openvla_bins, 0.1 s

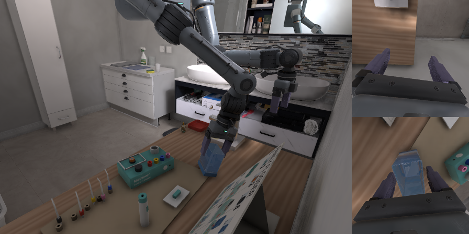R 144 137 755, -26 90 35, -95 -17 -27, 75. L 450 -43 851, 0 91 41, 76 -26 60, 94. Base. Camera 1320, 0 -91 -41

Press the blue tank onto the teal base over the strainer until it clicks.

125 136 132 128 128 128 203 128 128 128 128 128 128 255 128 128 128
